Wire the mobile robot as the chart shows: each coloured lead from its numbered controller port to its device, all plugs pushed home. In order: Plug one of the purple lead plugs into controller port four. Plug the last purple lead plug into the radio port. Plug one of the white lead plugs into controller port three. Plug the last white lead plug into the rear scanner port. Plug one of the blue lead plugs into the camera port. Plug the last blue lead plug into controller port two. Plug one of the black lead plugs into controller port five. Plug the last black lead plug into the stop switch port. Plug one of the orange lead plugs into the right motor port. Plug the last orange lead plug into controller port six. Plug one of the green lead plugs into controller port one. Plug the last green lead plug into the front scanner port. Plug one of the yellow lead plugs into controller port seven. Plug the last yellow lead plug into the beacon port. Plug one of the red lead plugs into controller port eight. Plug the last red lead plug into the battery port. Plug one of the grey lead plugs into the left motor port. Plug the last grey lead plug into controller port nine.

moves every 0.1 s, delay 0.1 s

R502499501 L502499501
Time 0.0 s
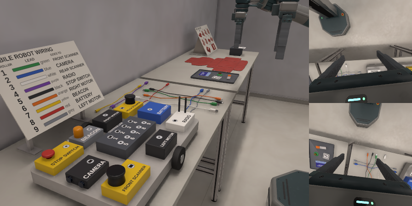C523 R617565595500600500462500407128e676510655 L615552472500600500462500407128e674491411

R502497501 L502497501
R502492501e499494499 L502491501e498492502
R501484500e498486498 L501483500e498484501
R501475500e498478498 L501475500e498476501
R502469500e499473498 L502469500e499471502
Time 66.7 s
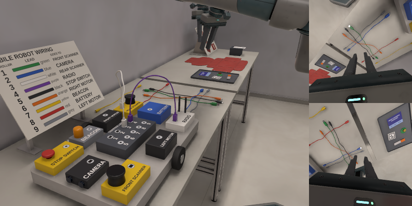C523 R579565630504600491588501547028e657504627 L570565570484594529412500452028e526494480

hold
hold
hold
hold
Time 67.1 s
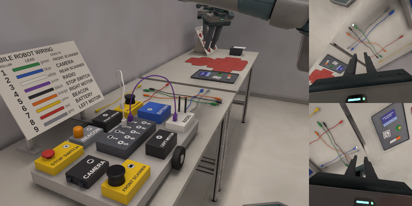C523 R583565632504600491589500545028e666504628 L573565573486594530411501455028e530494487

hold
hold
hold
hold
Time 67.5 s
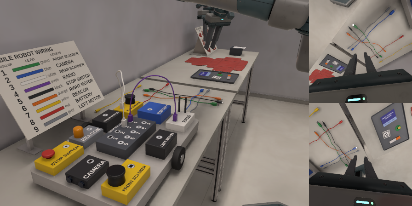C523 R585565633504600491589501545028e667504629 L575565574485594529411500455028e530494488

hold
hold
hold
hold
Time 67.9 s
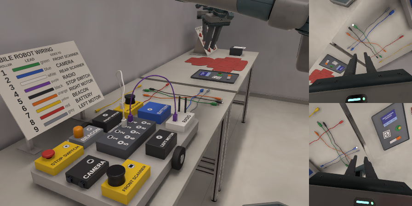C523 R584565633504600491589500545028e666504629 L574565573485594529411500455028e530494488

R501499498 L501499498
R501501496500503500500 L498501496500501500500
R501505492500507500500 L495504493499503499500
R502511487501514500500 L491509488497506499500
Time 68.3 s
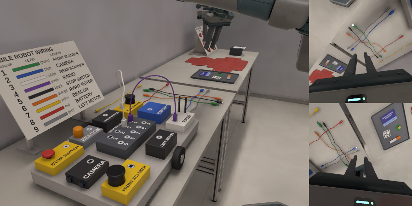C523 R584565633504600491590501544028e667504629 L574565573485594529411500455028e530494487

R503517482501521500500 L487514484496509498500
R505523477501529500500 L483519479494511498500
R506527474501534500500 L480522476493513497500
R507530471502536500500e511512503 L479524474493514498500
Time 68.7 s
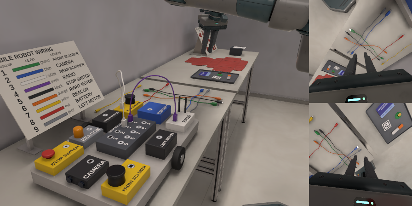C523 R585572627501600492598500519028e669507630 L569570568490596526406500465028e527498483

R507531471502536500500e507510502 L479525474493515498500
R506530470501537500500 L479525474493515498500
R506530471501537500500 L479525473492515498500
R506530470501537500500 L479525474492515499500e491514483
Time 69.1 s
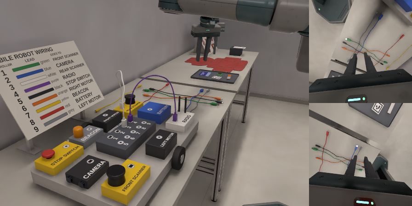C523 R588582618498600494597500477028e673510631 L562579560497598519402500481028e522504475

R507531471501537499500 L478524474492515500500e493512486
R507531471501537499500 L478525474492515500500e494511487
R507531471501537499500 L478525473492515500500
R506531470501537499500 L479525473492515500500
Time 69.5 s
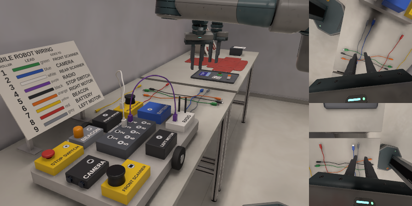C523 R590593609497600497579500438028e674514631 L555588551500600509400500499028e519508469

R506530470500537499500 L478524474492515501500
R506530470500537499500 L478525474492515502500
R506530471500538499500 L478524474492515502500
R507531472500538499500e488518496 L478525474492514502500
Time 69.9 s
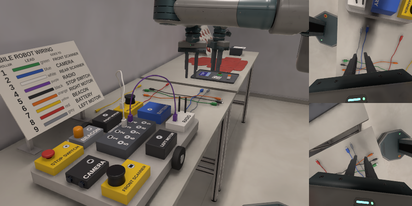C523 R592605598497600499540500409028e671522630 L546597542500600499402500519028e517513464

R507531472500537499500 L479524474493514502500
R507531471500537499500 L479525474493515503500
R507530471500536498500 L479524474493515503500
R506528473500534498500 L480522476493514503500
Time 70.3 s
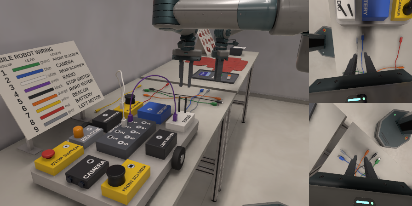C523 R594616589499600500498500400028e667529629 L539606533497600491407500536028e516517461

R505524476500530499500 L482520479494512503500e499506496
R504519482500523499500 L487515484496509503500e500502500
R503512487500516500500 L492510488497506502500e500501500
R502506493500509500500 L496504494e500501500
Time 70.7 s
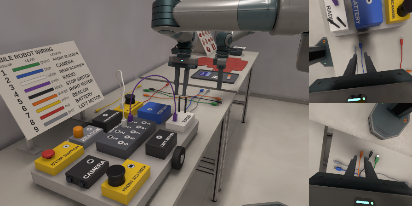C523 R595623583500600500471500404028e665534627 L534612528493599486411500546028e516518460

Le500502500
hold
hold
L501499499
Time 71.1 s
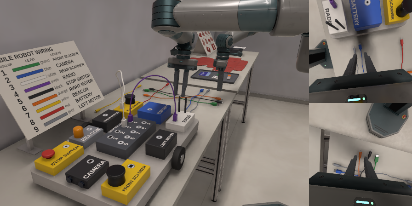C523 R596624582500600500465500406028e664536627 L533612527492599485412500547028e516518460

hold
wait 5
R501505499
R501512500
R501521500
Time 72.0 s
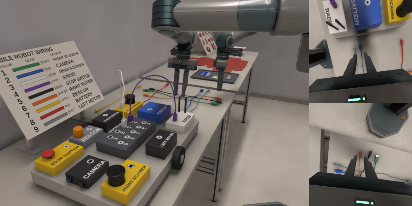C523 R596625582500600500465500406028e664537626 L533612527492599485412500547028e516518460

R500526500
R501527500e498513496
R501525500
R500519500 L501500499
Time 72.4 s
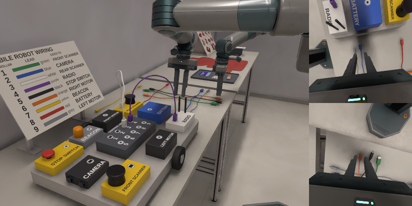C523 R596633582501600500465500406028e664541625 L533612527492599485412500547028e516518460

R500515499
R500509499
R501506499
hold
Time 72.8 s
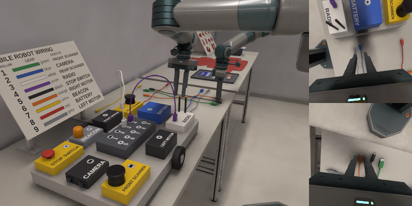C523 R595639582500600500465500406028e664544624 L533613527492599485412500547028e516518460

R501501499
hold
R501499499500500500472
hold
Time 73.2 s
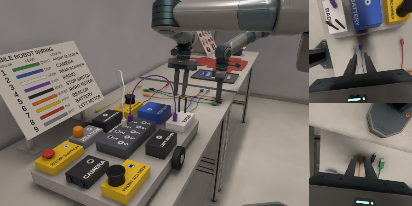C523 R596639582500600500465500406028e664544624 L534613527492599485412500547028e516518460

hold
hold
hold
R500497500
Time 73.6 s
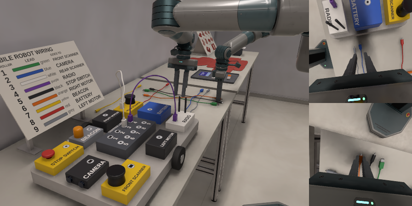C523 R596639582500600500465500406013e664544624 L533613527492599485412500547028e516518460

R500494500500499500500
R500490504500496500500
R500486508500492500500
R500484515500487500500
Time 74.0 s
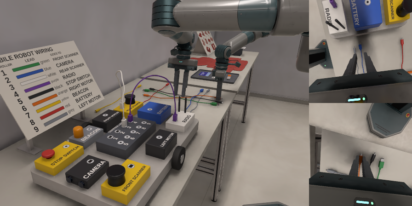C523 R596638582500600500467500406013e664543625 L533613527492599485412500547028e516518460

R499483520500482500500
R499486524500479500500
R498488526500477500500
R497490526500476500500
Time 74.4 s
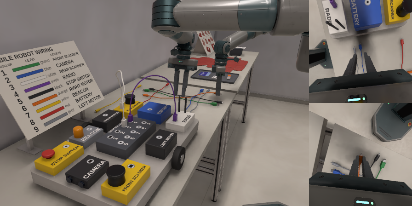C523 R595633589500600500484500401013e666539626 L533613527492599485412500547028e516518460

R496492526500475500500e502488503
R495493526500475501500e502487503
R493494526500475501500
R492495525500475501500
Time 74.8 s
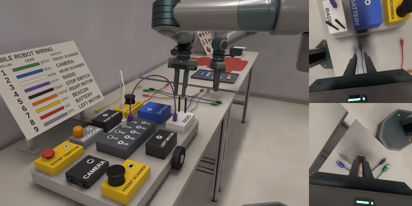C523 R593630599500600499517499401013e668533628 L533613527492599485412500547028e516518460

R490497524501475500500
R489498523501475500500
R488498523501475500500
R488498524501475500500
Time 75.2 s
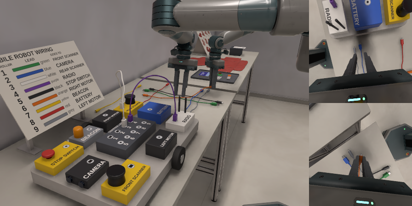C523 R590630607500600500545499411013e667532628 L534613527492599485412500547028e516518460

R487498523500475500500
R484499522500475501500
R481499521500475501500
R479500520501475501500
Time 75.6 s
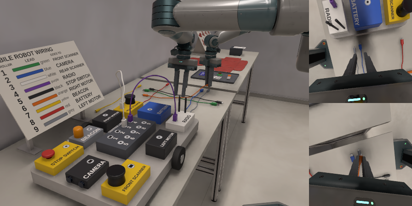C523 R586630614501600499566499425013e664532627 L534613527492599485412500547028e516518460

R478500519501475500500
R477501518501475500500e475501491
R476502518501475500500
R474503516501475501500
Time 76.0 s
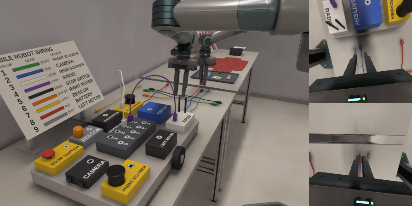C523 R578630621501600500585499447013e658532625 L533613527492599485412500547028e516518460

R472504515500475501500
R470506512500475501500
R470508510501476500500
R472511507501478500500
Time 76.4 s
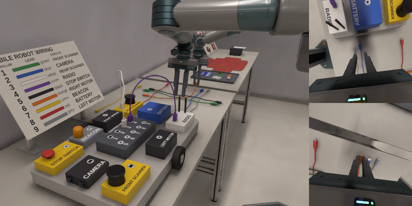C523 R568632627500600499597499478013e646535619 L534613527492599485412500547028e516518460

R475513505501481501500
R481514504501485501500
R487513503501490501500
R494510501501494500500
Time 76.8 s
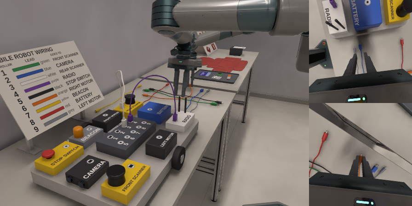C523 R560636629501600500600499497013e639539615 L533613527492599485412500547028e516518460

R497506500
hold
hold
hold
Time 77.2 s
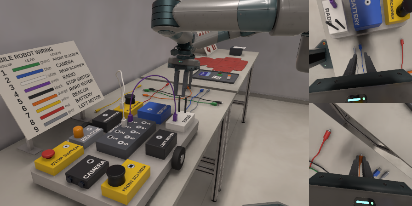C523 R558639630501600500600499502013e636541612 L533613527492599485412500547028e516518460

R501499499500500500521
hold
hold
hold
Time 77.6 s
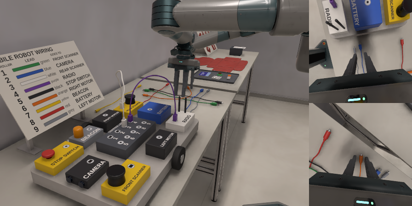C523 R558639630501600500600499503034e636541612 L533613527492599485412500547028e516518460

hold
hold
hold
hold
